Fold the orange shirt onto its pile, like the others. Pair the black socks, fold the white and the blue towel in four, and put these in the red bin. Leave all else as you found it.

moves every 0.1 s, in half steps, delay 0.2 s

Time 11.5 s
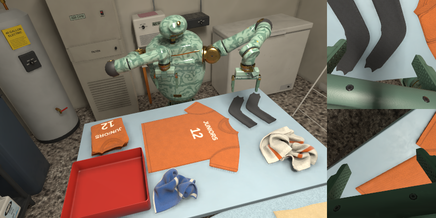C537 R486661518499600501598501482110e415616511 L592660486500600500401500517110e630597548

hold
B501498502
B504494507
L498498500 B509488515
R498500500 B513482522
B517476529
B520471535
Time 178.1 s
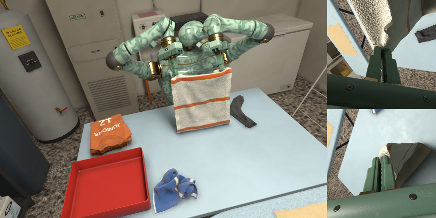C537 R502612452510583445426544551003e430596482 L557616462510583445544546577004e617595509

R510548443508500501500 L510548443508500501500
R510548443510500501500 L508548445508500501500e496556464
R510550443510500503500e506518485 L510550443510500503500e490558465
R510550441510500503500e518522478 L510550441510498503500e488554467
R512552438510500503500 L512552438510500501500e485554469
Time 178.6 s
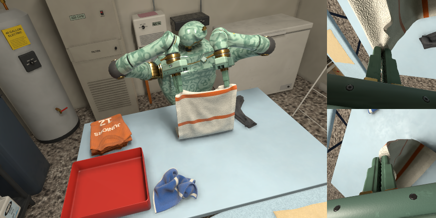C537 R504626437509587452425538554003e433603476 L559630447509587452544540581004e616609500

R511558436510500501500 L511554436510500501500e483556472
R511556436510500501500 L511556436510500501500
R510552439510500501500 L510552439510500501500
R510552441510502503500 L508550441510500501500
R510548445510502503500 L508546445510500503500
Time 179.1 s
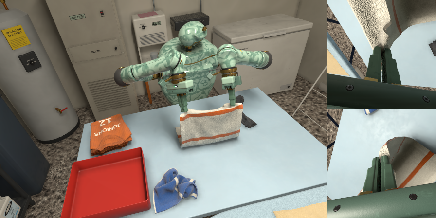C537 R507640420508592462424530558003e440612469 L562645430508592462543532584004e610623492

R509538455510500503500 L509538455508500503500
R507528467508500501500 L506528465508500501500
R502514484504500500500 L502514480
R499504494502500500500
hold
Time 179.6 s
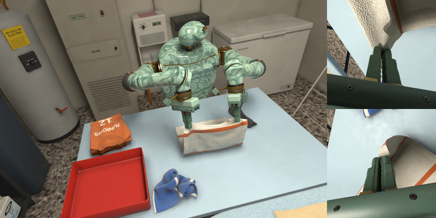C537 R509650409506595470424524560003e447616465 L564655419506595469543525587004e603629488

hold
hold
L500498502502498500500
hold
R500496504
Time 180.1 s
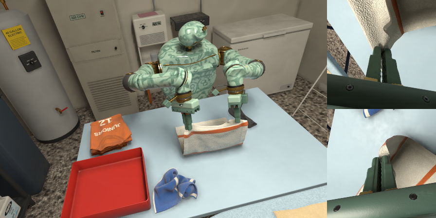C537 R509650409506595470424524560003e448616465 L564655419506595469542525587004e603629488

hold
hold
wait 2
R499504510502500502500 L499502510502500500500
R498508520504500502500 L498506518504502502500
R497512528504500502500 L499510524506502501500
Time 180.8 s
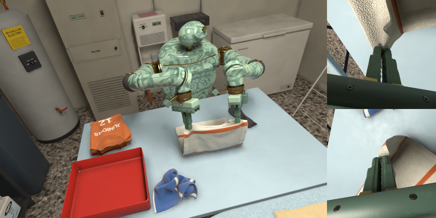C537 R509650410506595470424524560003e448616465 L564655419506595470542525587004e603629488

R495514533506500501500 L497512528506500501500
R494518535506500503500 L497514532
R496518537 L498516534506500501500
R496520539504500502500 L500518534506500501500
R496522539506500501500 L498520534506500501500
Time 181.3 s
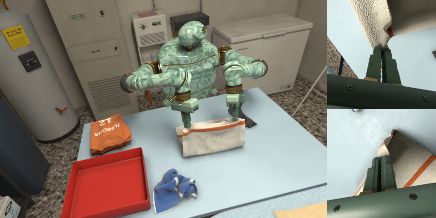C537 R508654418504596474423520561003e443617465 L564658426505596474543522588004e608630490

R496528541508500501500 L498524536506500501500
R497532545508500503500 L498528538508500501500
R497536547508500503500 L498530540508500501500
R497540547508500501500 L496534543508500501500
R495544549508500501500 L497538545508500501500
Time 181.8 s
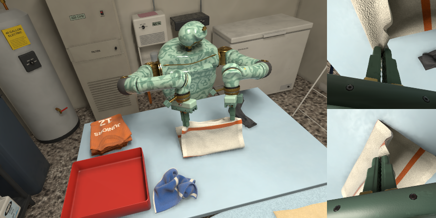C537 R508662428503598479423515562003e439621466 L563665436504598479542518589004e614633492

R495544549508500501500 L496540543508500501500
R495544547508500501500 L498538540508500501500
R496542543508500501500 L498536538510500501500e513524507
R496538539506500503500 L498532534508500501500
R496538537506500503500 L498532534508500501500
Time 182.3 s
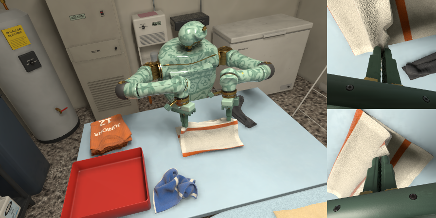C537 R506674440503599486423511563003e435628466 L562675446502599485542512590004e619638494

R496538537506500501500 L497532532506500501500
R496538537506500501500 L497532530506500501500
R495534533506500501500 L497530528506500501500
R495532531506500501500 L497528526508500501500
R497528524506500501500 L498522522508500499500
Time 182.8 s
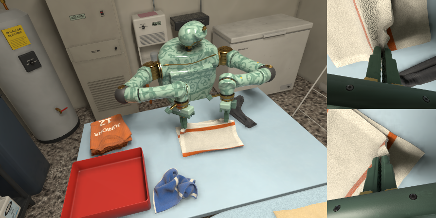C537 R505684450501600491423507563003e433634466 L561684454501600490542508590004e622643496

R498522520506500501500 L498516518506500499500
R499510512504500502500 L499508512
hold
L500500502
hold
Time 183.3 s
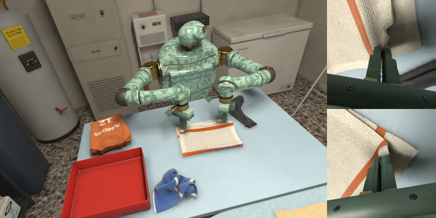C537 R505689454500600495423504564003e433637466 L561688458501600494542505591004e622645496

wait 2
R498500502 L500500502502500500500
R498504502502500500500 L499504506
R498508502 L499506510502500500500
R498508502502500502500 L499506512502500500500
R496508504502500502500 L499506510504500500500
R496508504 L499508510
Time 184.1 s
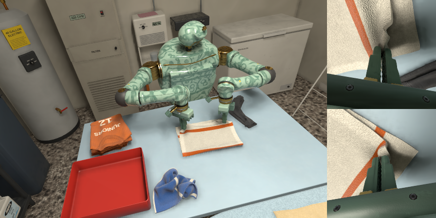C537 R505690454501600496423503564003e433637466 L561689459501600495542504591004e623645497

R496508502502500500500 L497508510
R498506502 L499506510502500500500
R498506502502502502500 L499506510
R498508504 L499508510502500502500
R498508504502500500500 L499508510
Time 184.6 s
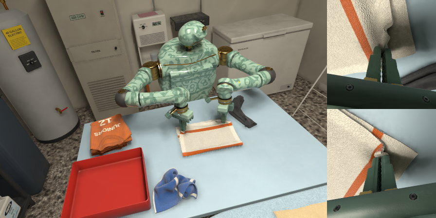C537 R504692454500600497423502564003e432639466 L560691461501600497542502591004e623646497

R498508502502500500500 L499506512502500500500
R496508502 L497506512504500500500
R496508502502500502500 L499506510
R498508504 L499508510504500500500
R500498500500500500500 L500496498500500500500
